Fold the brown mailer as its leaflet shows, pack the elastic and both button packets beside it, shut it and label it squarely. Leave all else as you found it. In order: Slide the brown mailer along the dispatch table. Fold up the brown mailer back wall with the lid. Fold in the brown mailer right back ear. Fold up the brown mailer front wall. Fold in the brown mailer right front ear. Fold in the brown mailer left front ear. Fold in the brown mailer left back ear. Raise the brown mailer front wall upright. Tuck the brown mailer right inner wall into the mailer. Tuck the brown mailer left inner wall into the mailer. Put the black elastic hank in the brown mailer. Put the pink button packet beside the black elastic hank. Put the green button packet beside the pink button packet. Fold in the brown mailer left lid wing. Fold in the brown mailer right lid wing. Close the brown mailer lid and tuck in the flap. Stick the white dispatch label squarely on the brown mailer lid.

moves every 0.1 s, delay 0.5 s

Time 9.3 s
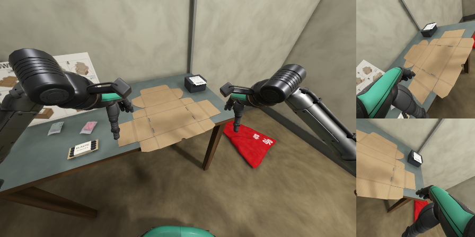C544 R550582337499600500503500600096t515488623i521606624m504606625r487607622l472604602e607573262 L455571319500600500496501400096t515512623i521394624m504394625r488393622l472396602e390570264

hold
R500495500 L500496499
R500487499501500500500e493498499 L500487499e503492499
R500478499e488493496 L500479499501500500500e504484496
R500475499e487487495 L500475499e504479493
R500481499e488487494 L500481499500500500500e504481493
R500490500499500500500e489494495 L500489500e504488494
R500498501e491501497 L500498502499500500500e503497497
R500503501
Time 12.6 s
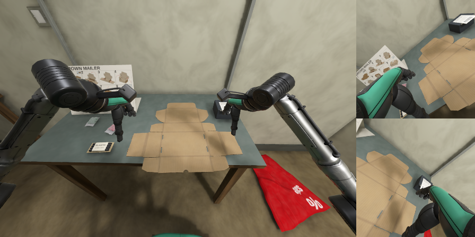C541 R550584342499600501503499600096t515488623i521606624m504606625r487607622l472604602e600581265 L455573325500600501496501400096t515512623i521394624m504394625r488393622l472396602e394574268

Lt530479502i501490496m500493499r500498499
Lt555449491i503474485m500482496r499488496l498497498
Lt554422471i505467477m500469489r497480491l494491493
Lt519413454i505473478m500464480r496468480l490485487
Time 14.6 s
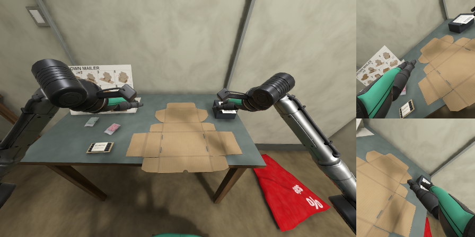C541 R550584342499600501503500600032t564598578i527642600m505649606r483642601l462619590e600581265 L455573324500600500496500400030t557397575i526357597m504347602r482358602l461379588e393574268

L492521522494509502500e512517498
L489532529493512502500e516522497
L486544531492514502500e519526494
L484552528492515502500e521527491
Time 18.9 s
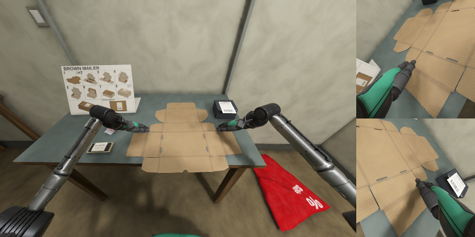C541 R566622347510598481456521587029t556604575i526641600m504653602r482645598l461621588e603584258 L443622343492598480461479410029t555396575i526357597m504347602r483358601l460378587e409595258

R500504485i501502497 L500503483m502503504r500499498
R500503479i502501497m502496505 L500502477r500497497
R500503471i502501497m502496506 L499502471498503500500m502504505
R500503464497501499500i502501497m502495507 L497502467497506500500r500497496
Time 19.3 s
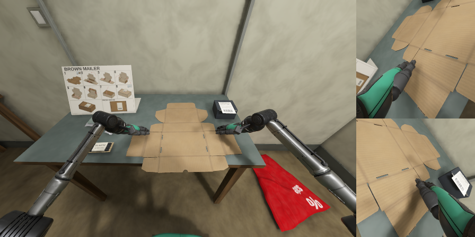C541 R566625347509598484456519588030t556604575i526642599m504655600r482645598l461621588e603585257 L444625343492598482461481410031t555396575i526357597m503345599r483358601l460378587e408596257

R500502458497504499500i502500497m502495506 L497502468497506501500r500497495
R499502455497506499500m502494508 L497502472498504501500m502505506r500497497
R498502459i500499499m502493508 L499502481m502506507r500499498
R498502467497502500500i499499501m501494507 Lm502507508
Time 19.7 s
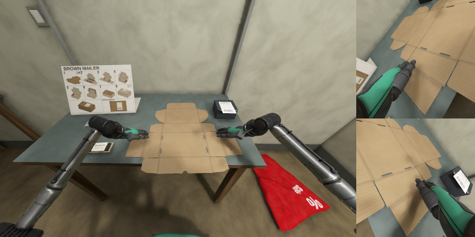C541 R566626340509598484456518588032t556604575i526644597m504657598r482645598l461621588e607585250 L444625335492598483460482410031t555396575i526356597m504344599r482356599l461378587e405597249

R499502480i499499503 Lm502507508
R499503491i499498503m501494507 Lm502508509
Ri499500501m501492509 Lm502508509
Ri500499501 L500502498m502509509
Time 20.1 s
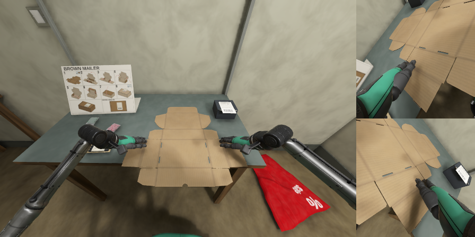C541 R565626324508598484462518591031t556604575i528643595m504657598r482645598l461621588e614581237 L443625324491598484455482413031t555396575i526356596m504344598r482355597l461378587e401596240

R500502498m502491510 Lm501509509
R502495502i500500501m502491510 L499495502m501509510
R503486508497500499500i500500501m502490511 L499484508497501501500
R505485514500498500500i500501499 L501482506499505499500m501508508
R507490519503495503500m500498502 L505488498502510497500m500500499
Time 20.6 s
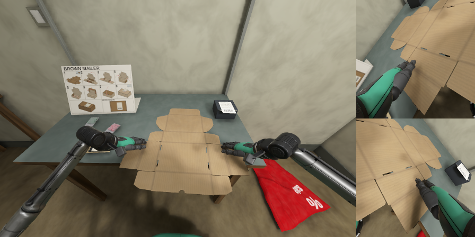C541 R565626319507598483463518591031t556604575i527643597m504656599r482645598l461621588e616579233 L443625324491598484454482413031t555396575i526356596m505345600r483355597l461378587e401596240

R509499520506491506500m499505495 L507497487504514496500m499494494
R510504521509488508500m499507493l499502497 L509501481505516495500m499493493e496501479
R511509521510486508500 L510504479505517494500e497501475
R512510522511486508500 L510505479506517494500e497500475
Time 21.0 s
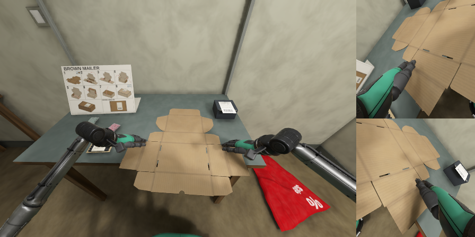C541 R566621322507598483462519590026t556604575i527643598m506647609r482645598l461621588e616579236 L443620326491598483452481414026t555396575i526356597m506354609r483355597l461378587e401595243

R512509523511486508500 L509505480506518494500
R512510523511486508500m500500499 L509506480505518494500
R512509523511486508500 L511505480505518494500
R512510523511486509500 L512505480506517495500
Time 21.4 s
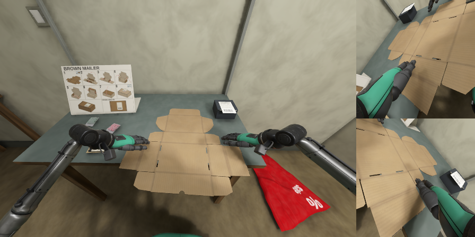C541 R570623331500600494447505584030t556604575i527644597m505653603r482645598l461621588e615579237 L447620320494599492433490426029t555396575i526356597m505347603r483355597l461378587e399595236

R512511524511487509500 L515505480506518497500
R511512525511487509500 L518504480507518499500
R509515528510487510500 L519505481507518500500
R507517531509488511500 L520504481507518500500
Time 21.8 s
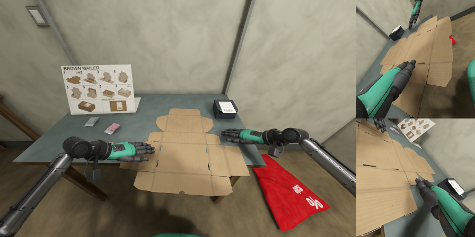C541 R574626341488599508432486572030t556604575i527644597m505653602r482645598l460621588e612583239 L451622312501600501416501446029t555396575i526356597m505347602r483355597l461378587e397594227

R503515525507491509500 L520504481507518500500
R501508514504495505500 L520504481507518500500
R501503505 L517507484506516500500e502501497
L513511487504512500500
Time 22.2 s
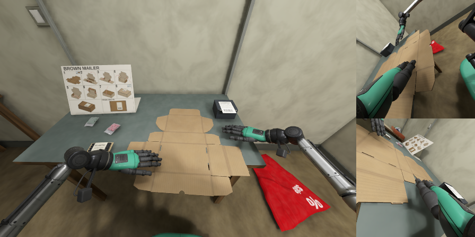C541 R578631352472594519423466554030t556604575i527644597m505653602r482645598l460621588e604588250 L459624304505599510405508469029t555396575i526356597m505347602r483355597l461378587e396593222

L508515493503507500500
L503518498503504500500
L501518501503502500500l499499498
L500517502503501500500
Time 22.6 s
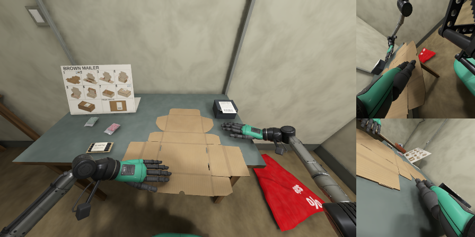C541 R578635359462590522422456545030t556604575i527644597m505653602r482645598l460621588e597587262 L467626297508598518401509495029t555396575i526356597m505347602r483355597l461378586e396592220

L500516502503501500500
L500515502503501500500
R498500501 L500511501
R494500502 L500505500501501501500
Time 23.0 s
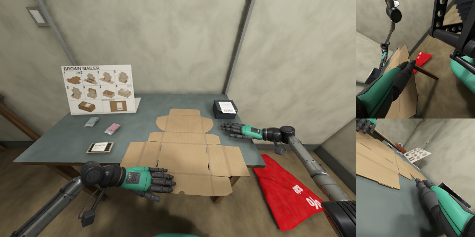C541 R578635359462590522422456545030t556604575i527644597m505653602r482645598l460621587e597587262 L469633295509597522400509503030t555396575i526356597m504346602r483355597l461378587e397593219

R482500507500500501500
R469501512499500501500
R459501516499499501500
R457500517499499502500
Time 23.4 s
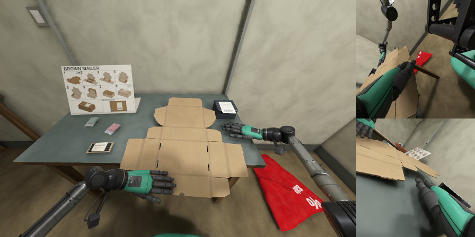C541 R578635359462590522422456545030t556604575i527644597m505653602r482645598l460621587e597587262 L469639296510596525401509504030t555396575i526356597m504346601r483355597l460379588e398593218

R458500517 Lm500501502
R458500517499500501500 L500499500
R458500516499500501500 L500492499498499500500
R458500516499500502500 L500484498496498500500m501503503
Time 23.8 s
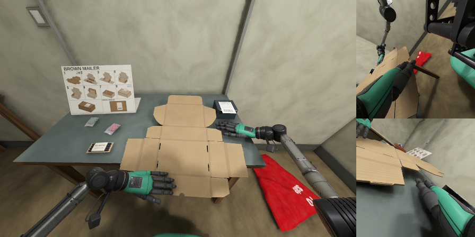C541 R567636364461590521422456545030t556604575i527644597m505653602r482645598l460622587e592588266 L469639297510596526401509505030t555396575i526356597m504346601r483355597l460379588e398593218

R470499512 L500479498495497500500m500503503
R486499506 L500478498494497500500m500500499
R498500501 L502478509493497499500m500498497
L505480524491496498500
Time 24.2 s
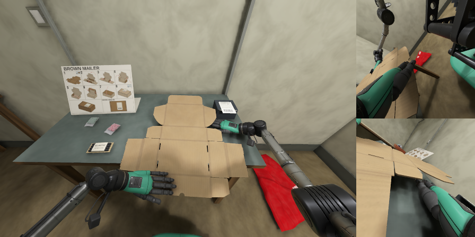C541 R549636370459589519423455545030t556604575i527644597m505653602r482645598l460622587e583588272 L469638296510596525401509505030t555396575i526356597m504346602r483355597l460379588e398593218

L507483540489495497500e517515548
Rl500502497 L508485550488495496500e523514555
Ri500500501 L510492552491496497500
L510503547496496498500
